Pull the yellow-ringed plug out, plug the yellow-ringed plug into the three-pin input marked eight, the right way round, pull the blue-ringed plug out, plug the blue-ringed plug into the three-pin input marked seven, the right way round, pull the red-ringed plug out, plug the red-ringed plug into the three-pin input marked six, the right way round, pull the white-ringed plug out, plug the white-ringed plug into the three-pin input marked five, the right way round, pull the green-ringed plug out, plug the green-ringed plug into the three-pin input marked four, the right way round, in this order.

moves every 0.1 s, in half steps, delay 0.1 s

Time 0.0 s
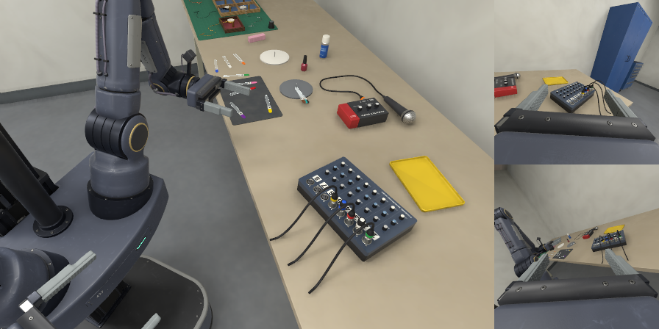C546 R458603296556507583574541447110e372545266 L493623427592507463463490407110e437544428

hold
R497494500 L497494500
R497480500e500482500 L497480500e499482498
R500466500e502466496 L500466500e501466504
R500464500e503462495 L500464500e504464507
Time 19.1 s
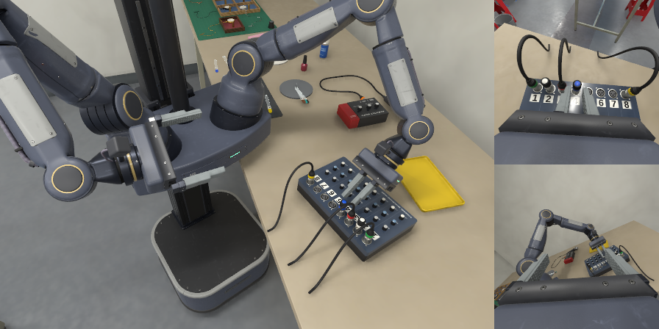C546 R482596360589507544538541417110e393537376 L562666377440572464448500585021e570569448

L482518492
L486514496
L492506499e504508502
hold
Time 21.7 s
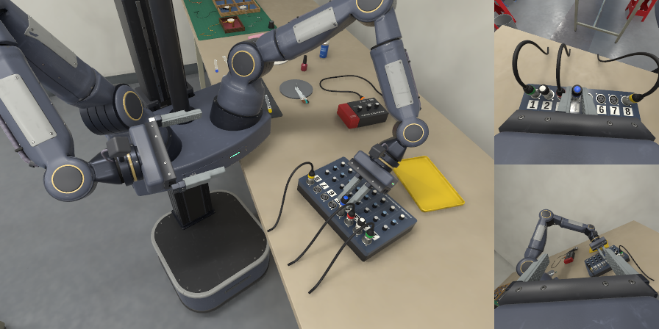C546 R482596360589507544538541417110e393538376 L559665376440572464448500585017e569567448

L477488535
L468494551
L461498562
L461502565
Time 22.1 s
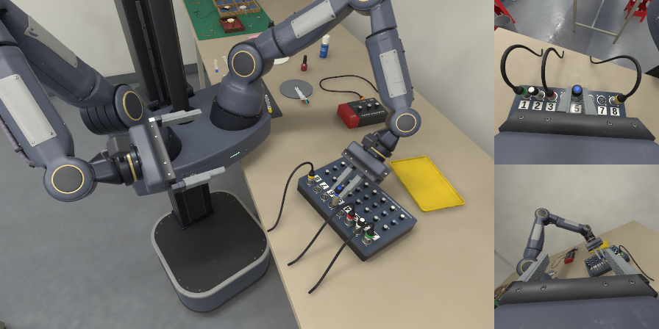C546 R482596360589507544538541417110e393538376 L554663383441572464448500585017e568563453

L464504557
L472506545
L484508527
L494508511
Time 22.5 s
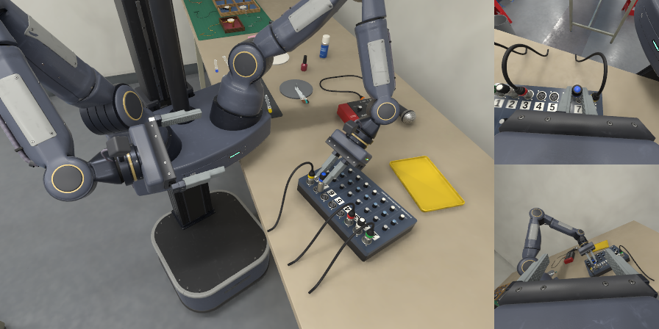C546 R482596360589507544538541417110e393538376 L547664395441572464448500585017e565559460

L497504503
L498502501
hold
hold
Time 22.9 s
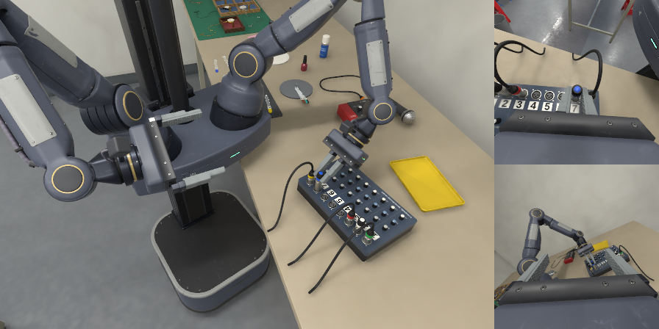C546 R482596360589507544538541417110e393538376 L546665396440572464448500585017e566560460

hold
L498502501
L498506501
L500508503
L500508503
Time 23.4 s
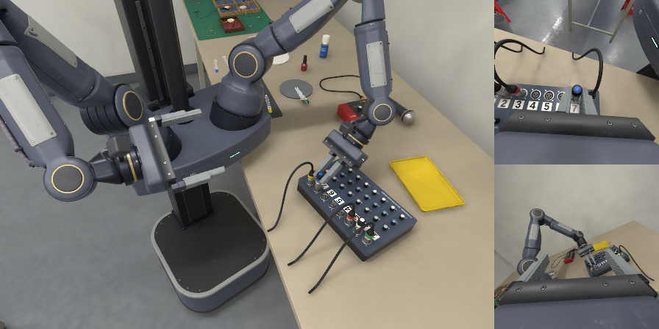C546 R482596360589507544538541417110e393538376 L546666396440572464448500585017e566560460

L500506500
L498502501
hold
hold
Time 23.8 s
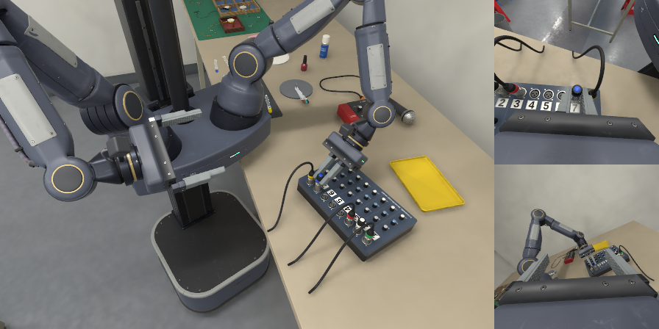C546 R482596360589507544538541417110e393538376 L546668396440572464448500585017e567561459

L498506501
L498512501
L498516501
L498518501
